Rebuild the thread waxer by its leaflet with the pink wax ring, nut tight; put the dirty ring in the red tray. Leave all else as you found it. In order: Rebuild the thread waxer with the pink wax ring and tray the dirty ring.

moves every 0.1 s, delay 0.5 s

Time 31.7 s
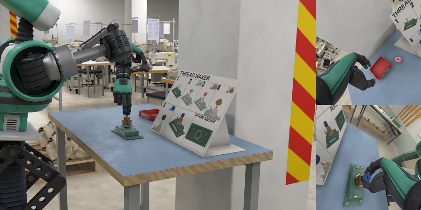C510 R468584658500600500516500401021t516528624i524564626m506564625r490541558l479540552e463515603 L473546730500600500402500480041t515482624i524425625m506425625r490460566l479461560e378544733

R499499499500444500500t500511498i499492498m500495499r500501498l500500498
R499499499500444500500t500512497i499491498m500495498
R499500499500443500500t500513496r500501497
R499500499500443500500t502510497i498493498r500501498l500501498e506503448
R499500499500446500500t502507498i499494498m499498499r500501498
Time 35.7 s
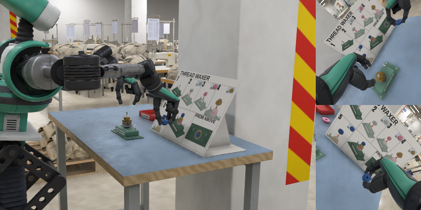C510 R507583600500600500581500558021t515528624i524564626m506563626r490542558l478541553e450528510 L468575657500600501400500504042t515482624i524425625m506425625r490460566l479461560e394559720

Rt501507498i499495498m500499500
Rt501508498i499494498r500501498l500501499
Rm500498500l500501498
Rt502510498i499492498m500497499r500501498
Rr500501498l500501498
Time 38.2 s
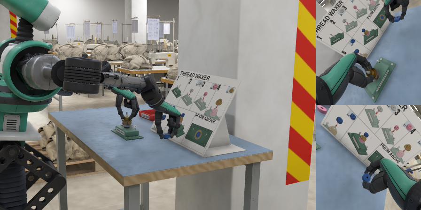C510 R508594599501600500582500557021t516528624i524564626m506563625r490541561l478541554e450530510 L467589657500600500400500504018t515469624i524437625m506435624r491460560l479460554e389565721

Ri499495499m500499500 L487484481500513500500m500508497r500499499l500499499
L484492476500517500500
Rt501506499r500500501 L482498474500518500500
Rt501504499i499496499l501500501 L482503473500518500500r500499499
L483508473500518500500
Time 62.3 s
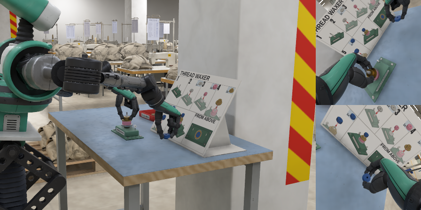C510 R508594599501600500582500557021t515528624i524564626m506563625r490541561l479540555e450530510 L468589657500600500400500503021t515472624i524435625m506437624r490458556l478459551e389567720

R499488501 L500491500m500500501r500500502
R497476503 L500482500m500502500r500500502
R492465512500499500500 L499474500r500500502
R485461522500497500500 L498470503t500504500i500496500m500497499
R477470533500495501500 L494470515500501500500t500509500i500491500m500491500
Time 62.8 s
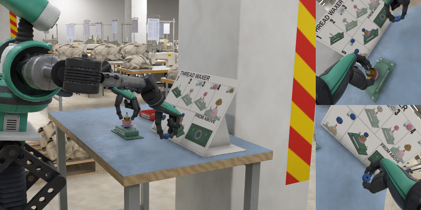C510 R508594599501600500582500557021t515528624i524564626m506563625r490541561l479540555e450530510 L468589657500600500400500503034t515478624i524429625m506428625r490459563l478461558e389567720

R471483542499494501500 L488474528t500513500i500488500m500488500
R468493547499494500500 L482485541500501500500m500491500e467489523
R467498547500494500500 L477495549500501500500e453490526
R467499547501494500500 L475499552500502500500
R467500546501494500500 L475500552
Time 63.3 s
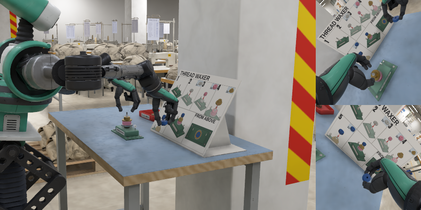C510 R505580604501600500581499559021t515528624i524564626m506563625r490541561l479540555e451527511 L467579657500600500400500503035t515478624i524428625m506428625r490460566l478461560e392563720

R468500546500493500500 L476500551500501500500
R469500546500493500500e516484545 L477500551500502500500
R469500545501494501500 L477500551
R470500542501495501500 L478500548500501501500
R478505530501496500500 L482499537
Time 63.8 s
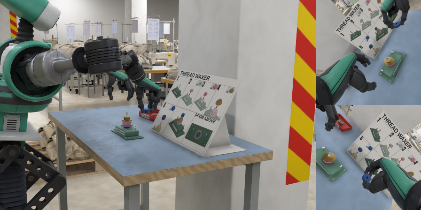C510 R488575628500600500574500567021t515528624i524564626m506563625r490541561l479540555e463518527 L458572679501600500400501506060t515491624i524416625m506416625r490460566l478461560e373557732

R489509516 L488499525501501500500
R496507506501499500500 L494500512
hold
hold
hold
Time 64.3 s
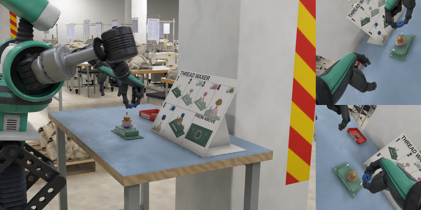C510 R471576653500600500566501575021t515528624i524564626m506563625r490541561l479540555e471511551 L445572706500600500400501509060t515491624i524416625m506416625r490460566l478461560e344547736

hold
hold
hold
hold
hold
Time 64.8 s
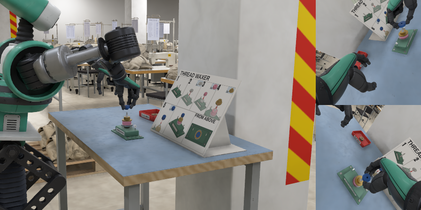C510 R468578658500600500564500577021t515528624i524564626m506563625r490541561l479540555e472512557 L442572713501600500400501510060t515491624i524416625m506416625r490460566l478461560e338543736

R500503500 L500500500
R500506499499500500500
R500508499
R501508499
R500508500
R500507500
R500505500
hold
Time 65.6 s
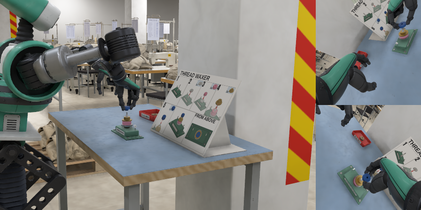C510 R468580657500600500564500577021t515528624i524564626m506563625r490541561l479540555e472512557 L442572713500600500400500510060t515491624i524416625m506416625r490460566l478461560e338543736

hold
hold
Rt501503499
hold
hold
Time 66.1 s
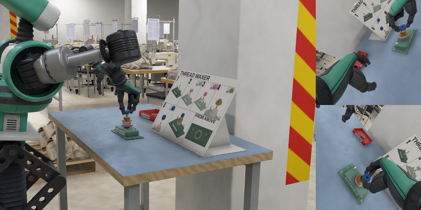C510 R469584657500600500564500577021t515528624i524564626m506563625r490541561l479540555e473514558 L442573713500600500400500510060t515491624i524416625m506416625r490460566l478461560e338543736

R499500499500521500500e499493518 L500500499
R499500499500543500500t501506499i499495499m500498499
R498499500500551499500t501507499r499500498l500500499
R498499500500551499500t502508498i498493498m500497498l500501498
R499500500499552500500r500501497
R499500500499552500500t502507499i499494498l500501498
R498499500499552499500t502506499m500498500r500501498e490507542
R498499501499551499500t502509498m500497499e486498538
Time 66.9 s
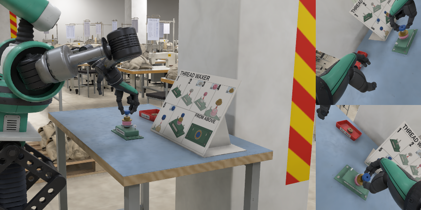C510 R469584657499600500589500546021t515528624i524564626m506563625r490541561l478540555e473512565 L442573713500600500400500509060t515491624i524416625m506416625r490460566l478461560e338543736

R499500501499551500500t502508498l500500499e482491535 Le499499500
R499500501500551500500t502506499m500498499e485495529
R499500501500551500500t502505499i499495499l501500500e487499523 Le500498500
R500500501500551500500r500500501
R500500501500551500500t502504499l501499501
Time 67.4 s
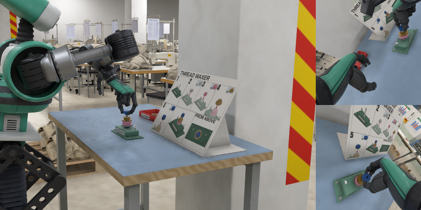C510 R468584657500600500588500453020t515528624i524564626m506563625r490542557l478542552e470514589 L442573713500600500400500510060t515491624i524416625m506416625r490460566l478461560e338543736

R500500501500551500500
R501500501500551500500i499495499m500499500r500500501l500499501
R501500501501551500500r500499501l500500501e507507492
R501500500501551499500
R501500500500551500500r500500501
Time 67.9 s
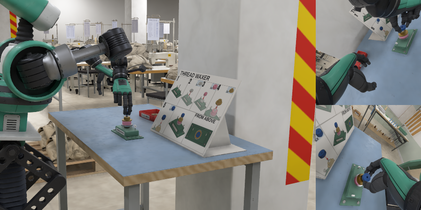C510 R468584658500600500511500401020t515529624i524564626m506563625r490542557l478542552e462513603 L442573713500600500400500510060t515491624i524416625m506416625r490460566l478461560e338542736

R501500500501551500500t501503499l501500501e517505470
R501500500501547500500t501502500i499497499
R501500499501529500500t500501500i500499500m500499500l500499500
R501500500501511500500t500499500i500501500m500501500r500500499l499500499
R500500500i500502500m500502500
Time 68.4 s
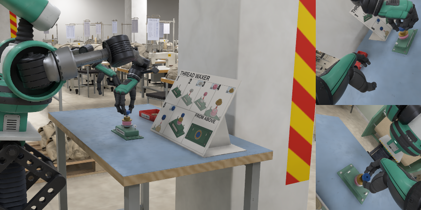C510 R468584658501600499425500434021t516528624i524565626m506563625r490541559l478541553e466519601 L442573713501600500400501510060t515491624i524416625m506416625r490460566l478461560e338542736

R500500500500496500500t501498500i500502500m500502500
R500500500500476500500t500498500i500503500m500503500
R500500500500455500500t500494500i500507500m500506500r500499501l501500501
R499500501500446500500t500494500i499507499m500508500r500500503l500500502
R498500501499444500500r500500504l500500503
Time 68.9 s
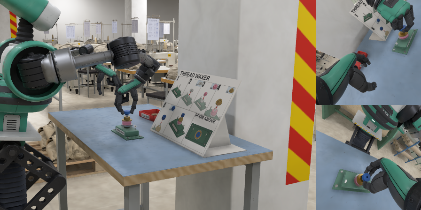C510 R468584658500600500401500484023t515527624i525566626m506564625r490542559l478540553e471520589 L442573713500600500400500509060t515491624i524416625m506416625r490460566l478461560e338542736

R498500500499443499500t500498500r500500504l500500503
R499499499500443499500r500500502e490486511
R499499498499444500500i500499500r500500502l501500502
R499499499499444500500i500499500r500500502
R499500499500444499500
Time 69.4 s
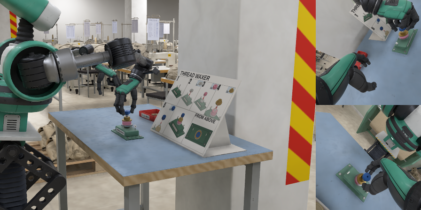C510 R468584658499600501431500427036t515521624i524573626m506572625r490541560l478541554e467521599 L442573713500600500400500510060t515491624i524416625m506416625r490460566l478461560e338542736

R500500499500444499500r500499501l500499501
R500500499499444500500r500499501e503479480
R500499498499445500500
R500499498500445500500l501499501
R500499499500445500500t500502500i500498500m500497500 L500499500
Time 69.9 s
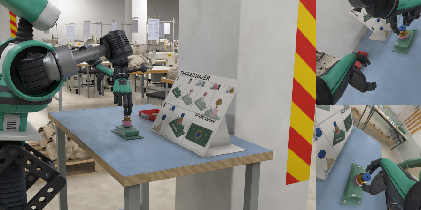C510 R468584658499600500529500404039t515520624i524573625m506574625r490541565l478541558e463515603 L442573713500600500400500510060t515491624i524416625m506416625r490460566l478461560e338542736

R500500499500445500500t500505500i500492500m500495500
R500500499500445501500i500496500
R500500499500445501500t500504500i500496500m500495500e508502447
R501500499501445501500t500503500i500496500m500495500
R501500499501447501500t500503500
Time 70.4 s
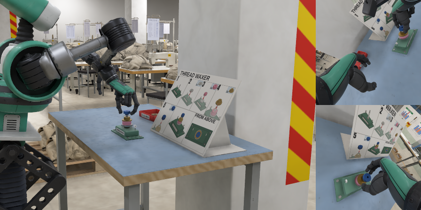C510 R468584658500600500597500478038t515520624i523573625m506574625r490540566l479539559e466505590 L442573713501600500400501510060t515491624i524416625m506416625r490460566l478461560e338542736

R501500499500451501500t500504500m501500500e498500468
R501500500501467501500t500504499m500497499e495492485
R501499501502487501500t501514496i499492498m500492497r500500498l500501498
R500500500500510501500t502521493i498488496m499489495r500500497l500500497
R500500499500530501500t502520493m500491496l501500497
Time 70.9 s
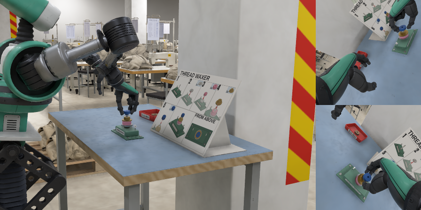C510 R468584657500600499569501573025t515526624i524566625m506566625r490540566l479539560e470505564 L442573713501600500400500510060t515491624i524416625m506416625r490460566l478461560e338543736

R499499500500542500500i498488496m500490496r500500497l501500497
R499499500500550499500t502518494r500500497e496488539
R499499500500555499500l500500498
R500499500500557499500t502517495i499488497m499490497r500500497l500500498
R500499500500557500500t502516495i499489497m499491497l500500498e489499552
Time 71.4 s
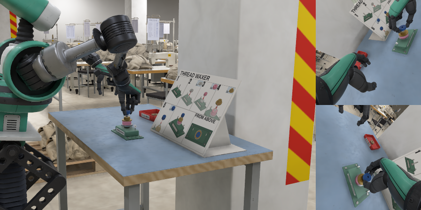C510 R468584657500600499547501588019t515530623i524565625m506564624r490540564l479539557e469504557 L442573713500600500400500510060t515491624i524416625m506416625r490460566l478461560e338543736

R500499500500557500500t502514496i499490498m500492498r500501497l500501498
R500500501499557499500t502512497i498493498m500495498l500501498
R500500501499556499500t502509498i499494499m500496499
R499500501499556500500t502507498i499496499m500498499r499501499l500501499
R500500501500556500500t502505499i499497499m500498499
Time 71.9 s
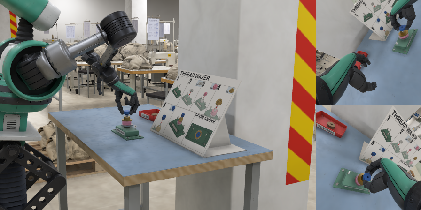C510 R468584657500600500599500513019t515530624i524565625m506563625r490540560l479539554e467500577 L442573713500600500400500510060t515491624i524416625m506416625r490460566l478461560e338542736

R500500501500556500500t502503499i499497499m500499499r499502500l500501501
R500500501500555500500t502502500r500501501l500500502e498518514
R500500500500555500500t502504499m500497499
R501500500500555500500t502508498i499494498m500495499l501500500
R501500500500555500500t502511497i499493498m500495498r500500499
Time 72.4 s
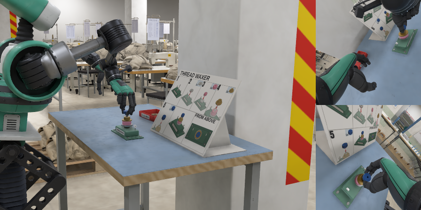C510 R468584658500600500560500420020t515529624i524565626m506564625r490541557l478541551e462506599 L442573713500600500400500510060t515491624i524416625m506416625r490460566l478461560e338542736

R501500500501556500500t502511497i499492498m500495498l500500499
R501500500501556500500r500501498l500500499
R501500499501555500500t502511497
R501500499500550500500t501508498i499495499m500496499
R501499499500530500500t500502500i500499500m500499500r500499501
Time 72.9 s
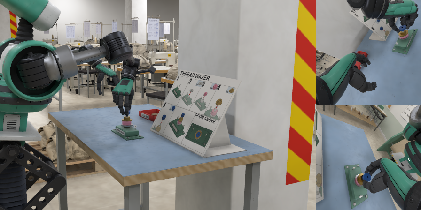C510 R468584658500600499461499408020t515529624i524565625m506564625r490542558l479541553e463516605 L442573713500600500400500510060t515491624i524416625m506416625r490460566l478461560e338542736

R501499499501510500500t500499500i500501500m500501500l500500501
R500500500t501499500i500502500m500501500
Rt501498500i500502500m500502500
Rt501498500i500503500m500502500
Rt501494500i500506500m500507500r500500502l500499501
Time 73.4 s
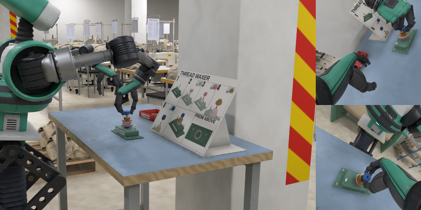C510 R468584658499600499402499480020t515529624i524565626m506564625r490543556l478541552e470519591 L442573713500600500400500510060t515491624i524416625m506416625r490460566l478461560e338542736

Rt500494500i500506500m500507500
R500500500500492500500t500495500r500497504l501498503
R500500500500470500500r500497504l501498503
R499500501500452499500m500501500r500498504l501498503
R498499501500445499500l500500502
R499499501499444500500r500500502l501500502e483492526
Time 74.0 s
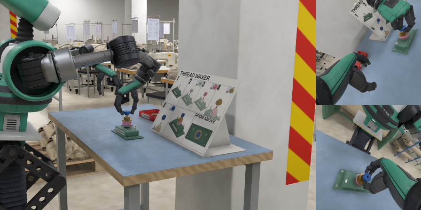C510 R468584658500600500401500483028t515526624i524569626m507568625r490542558l478541553e471519589 L442573713500600500400500510060t515491624i524416625m506416625r490460566l478461560e338542736

R499499500499444500500
R499499499499444499500r500501501l500500502
R499499499500444499500r500501501
R500500499500444500500r500501501
R500500499499444500500
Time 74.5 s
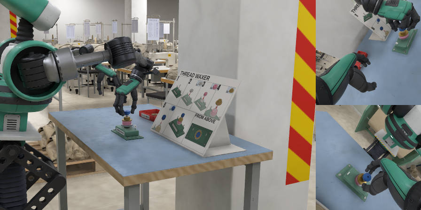C510 R468585658500600501429500430038t515521624i524574626m507573625r490539563l479538557e467520600 L442573713500600500400500510060t515491624i524416625m506416625r490460566l478461560e338542736

R499499499499444499500r500500501
R499499499500444499500e503478478
R500499499500445500500
R500499498500445501500
R500500498500445501500t500504501i499494500m500495500
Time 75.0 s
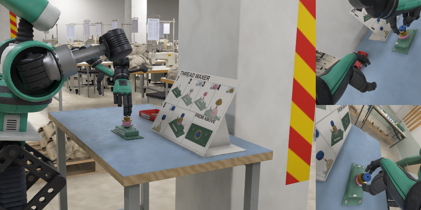C510 R468585658499600500525501403038t515521624i524574626m507573625r490540565l478539559e463513603 L442573713500600500400500510060t515491624i524416625m506416625r490460566l478461560e338542736

R500500499500445500500i499493500
R500500499500445500500t500504500i500493499m500495500e509498450
R500500499501445501500t500506500i500495500m500495500
R501499499501446501500t500505499i500497499m500498499
R501499499501451501500t501516495i499491497m499493497r500501498l501501499e502508460
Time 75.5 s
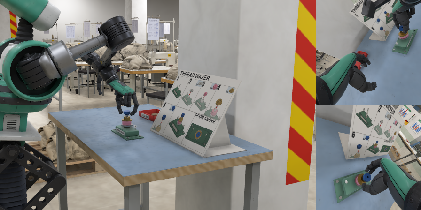C510 R468584658500600500596500474038t515521624i524574626m507573625r490540566l478539559e465503589 L442573713501600500400501510060t515491624i524416625m506416625r490460566l478461560e338542736

R501500500500456501500t502524491i498487495m499490495r500500497l501501497e498500474
R501500501501471501500t502521492
Rt503527489i498483494m500488495r500500497l501500497
R500499500501514500500m500489496r500500497l500500498e504509501
R499499500500536500500i498482495m500488496r500500497l500500498e506510513
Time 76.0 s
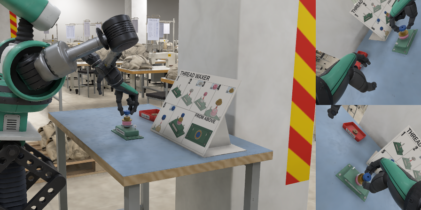C510 R468584657500600499572501570024t515528625i524566626m507567625r490540566l478539559e470504563 L442573713501600500400501510060t515491624i524416625m506416625r490460566l478461560e338542736

R499499501500549500500i497483495r500500497l500500498
R499499501500554500500t503522492i497485496m500489496r500500497l500501498
R500499501500557499500t503519494i497488496m500492497l500501498e495492551
R500499501500557499500t503514496i498490497m500494498r500501498l500501498
R500499501500557499500t503511497i498492498m499496499
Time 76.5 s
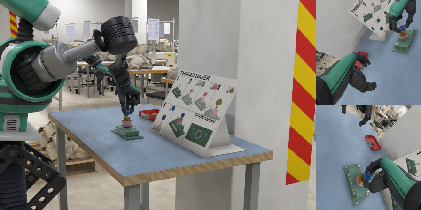C510 R468585657500600499550500587018t515532623i525565625m506564624r490540561l479540555e471507558 L442572713500600500400500510060t515491624i524416625m506416625r490460566l478461560e338542736

R500500500500558500500t503509498i499494498m499498499l500501499e489506548
R500500500499558500500t503508498m500498499r499501499l500501499e486505545
R500499501499557499500t502507498
R500499501499556499500t502510497r499501499
R500500500500556500500t502514496i499492498m500496499r500502499
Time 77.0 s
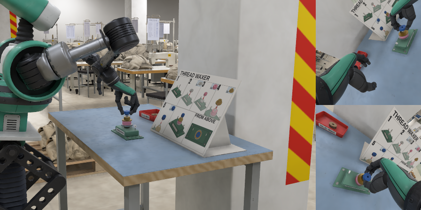C510 R468585657500600500599500516019t514530624i524564625m507564624r491540558l479541552e469505578 L442573713500600500400500510060t515491624i524416625m506416625r490460566l478461560e338542736

R500500500500557500500t503517495i498490497m500494498
R500499500499556500500t503518495i498489497m499493498
R501499500500555500500t503519495i498488497m499493498
R501500500500555500500t503518495e504511497
R500500499500556500500t503515495i498489497m500494498
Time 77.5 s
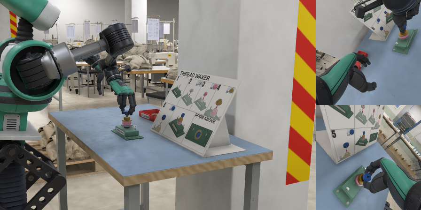C510 R468585658500600500562500422021t515529624i524565625m506565624r490542557l478542551e464510599 L442573713500600500400500510060t515491624i524416625m506416625r490460566l478461560e338542736

R500500499500556500500t503512497i498491498m500496499
R501500499500555500500t502508498i499493498m501499500
R501500498501555500500t502506499i499494499
R500500498501543500500t501503499i500497499m500499500
R500500499500521500500t500501500i499500500m499499500
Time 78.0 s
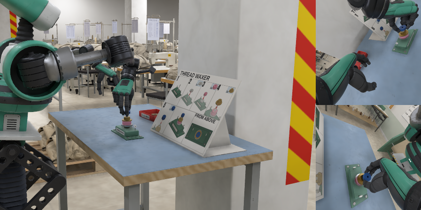C510 R468585658500600500463500407019t515530624i524565626m506564625r490543556l478542551e464520604 L442573713500600500400500510060t515491624i524416625m506416625r490460566l478461560e338542736

Rt501500500i500501500m499500500
Rt501500500i500502500m500501500
R500500500501487500500t501499500i500503500m500502500
R500500499501465500500t501498500i500503500m500503500
R499500500500450500500t501492500i500508500m500508500r500498503l500499503e484497535
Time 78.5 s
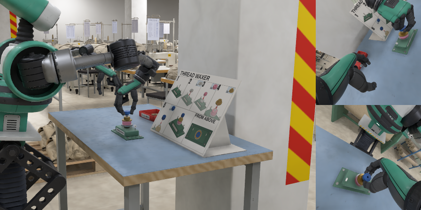C510 R468585658500600499402500478021t515528624i524564626m506564625r490543556l478542551e471521589 L442573713501600500400500510060t515491624i524416625m506416625r490460566l478461560e338542736

R498500502500445500500t500493500i500506500r500497504
R498499501500444499500r500498506l501498506
R499500500499443499500l500499504
R500499499499443499500l500500503
R499499499499444500500r500500502l500500502
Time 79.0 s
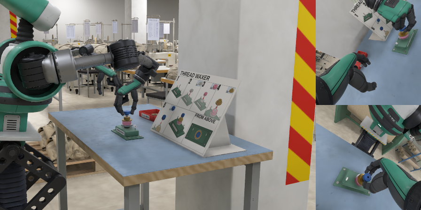C510 R468585657500600500408500460026t515526625i524568626m506566625r490543556l478542551e470522593 L442573713500600500400500510060t515491624i524416625m506416625r490460566l478461560e338543736

R499499500500444500500r500499503
R500499500500444499500r500500502e501479486
R500499499500444499500r500500502l501500501
R499500498499445500500
R500499498499445500500
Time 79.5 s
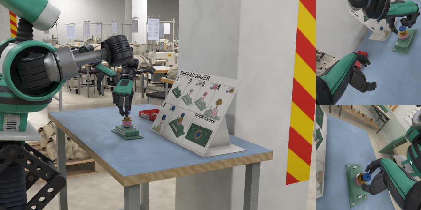C510 R468585658500600500488500401039t515520625i524574626m506573625r490541562l478540557e464518604 L442573713500600500400500510060t515491624i524416625m506416625r490460566l478461560e338542736

R500500499500445500500l500499501
R499500499500445500500e509488458
R500500499500445501500
R500499499500445501500t500506500i500493500m501495500
R500500499501445501500e507505446
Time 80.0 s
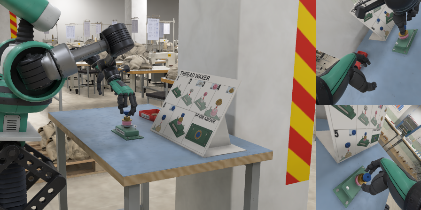C510 R468585658500600500580500440039t515519625i524574626m506573625r490540565l479540559e465508595 L442573713501600500400500510060t515491624i524416625m506416625r490460566l478461560e338543736

R501499499501447501500i500493499m500495500
R502499500501451501500t500505500i500495499m500495500
R502500500501458501500t500504500i500498500m500495500e498501475
R502500500501475501500t500504499i499497499m500498499
Rt501514496i499491498m500494497r500500498l500501498
